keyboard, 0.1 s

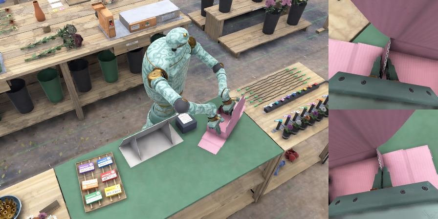R 377 1582 1251, 40 88 -26, -56 1 -83, 2. L 516 1614 1433, 45 84 -32, -56 -1 -83, 16. Base. Camera 1632, -1 73 68, 100 1 0

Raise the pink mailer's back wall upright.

R> x2
